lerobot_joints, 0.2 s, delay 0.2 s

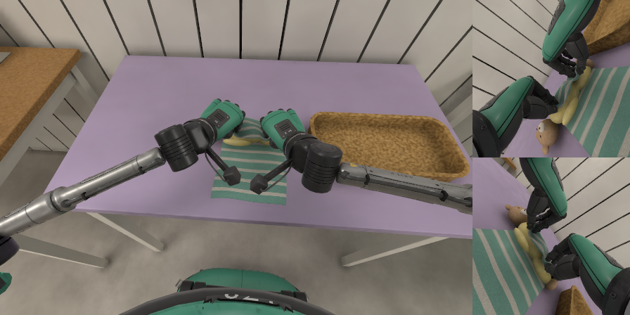R joints 58 48 -85 124 -6 -58 62, 480 -45 62, 47 -1 -88, 76 51 40, 0, tips 14 38 124, 21 51 125, 4 51 125, -13 51 123, -28 52 110. L joints 31 43 -53 123 1 -51 34, 490 51 68, 47 -3 -88, -73 56 -40, 0, tips 14 -40 126, 22 -51 126, 3 -52 126, -13 -51 122, -29 -53 110. Torso joints 241. Base. Camera 130 7 499, 54 6 -84, 9 -100 -1
{"right_j1.pos": 58.0, "right_j2.pos": 48.3, "right_j3.pos": -84.8, "right_j4.pos": 124.3, "right_j5.pos": -6.1, "right_j6.pos": -58.3, "right_j7.pos": 62.3, "right_grip.pos": 0, "right_thumb_x.pos": 14.1, "right_thumb_y.pos": 38.0, "right_thumb_z.pos": 124.3, "right_index_x.pos": 21.5, "right_index_y.pos": 50.8, "right_index_z.pos": 125.3, "right_middle_x.pos": 3.6, "right_middle_y.pos": 50.8, "right_middle_z.pos": 125.4, "right_ring_x.pos": -13.0, "right_ring_y.pos": 51.0, "right_ring_z.pos": 122.6, "right_little_x.pos": -28.2, "right_little_y.pos": 52.0, "right_little_z.pos": 109.6, "left_j1.pos": 30.7, "left_j2.pos": 43.0, "left_j3.pos": -53.3, "left_j4.pos": 123.4, "left_j5.pos": 0.8, "left_j6.pos": -50.9, "left_j7.pos": 34.4, "left_grip.pos": 0, "left_thumb_x.pos": 13.6, "left_thumb_y.pos": -39.8, "left_thumb_z.pos": 125.6, "left_index_x.pos": 22.2, "left_index_y.pos": -51.3, "left_index_z.pos": 126.0, "left_middle_x.pos": 3.4, "left_middle_y.pos": -52.0, "left_middle_z.pos": 126.0, "left_ring_x.pos": -13.1, "left_ring_y.pos": -51.2, "left_ring_z.pos": 121.7, "left_little_x.pos": -29.2, "left_little_y.pos": -52.7, "left_little_z.pos": 109.6, "t1.pos": 240.7, "forward.pos": 0.0, "left.pos": 0.0, "turn_left.pos": 0.0}

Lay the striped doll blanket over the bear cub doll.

{"right_j1.pos": 63.1, "right_j2.pos": 47.7, "right_j3.pos": -82.9, "right_j4.pos": 122.9, "right_j5.pos": 12.4, "right_j6.pos": -58.8, "right_j7.pos": 56.1, "right_grip.pos": 42, "right_thumb_x.pos": 14.8, "right_thumb_y.pos": 19.4, "right_thumb_z.pos": 124.8, "right_index_x.pos": 20.6, "right_index_y.pos": 74.2, "right_index_z.pos": 125.5, "right_middle_x.pos": 4.4, "right_middle_y.pos": 74.6, "right_middle_z.pos": 124.9, "right_ring_x.pos": -12.5, "right_ring_y.pos": 73.5, "right_ring_z.pos": 121.6, "right_little_x.pos": -27.8, "right_little_y.pos": 74.5, "right_little_z.pos": 109.7, "left_j1.pos": 38.8, "left_j2.pos": 42.5, "left_j3.pos": -54.4, "left_j4.pos": 121.3, "left_j5.pos": 17.6, "left_j6.pos": -58.2, "left_j7.pos": 30.1, "left_grip.pos": 43, "left_thumb_x.pos": 14.8, "left_thumb_y.pos": -18.9, "left_thumb_z.pos": 124.5, "left_index_x.pos": 20.9, "left_index_y.pos": -75.3, "left_index_z.pos": 125.5, "left_middle_x.pos": 4.2, "left_middle_y.pos": -74.1, "left_middle_z.pos": 124.8, "left_ring_x.pos": -12.3, "left_ring_y.pos": -72.7, "left_ring_z.pos": 121.3, "left_little_x.pos": -27.8, "left_little_y.pos": -75.9, "left_little_z.pos": 109.2, "t1.pos": 240.0, "forward.pos": -0.1, "left.pos": 0.1, "turn_left.pos": 0.0}
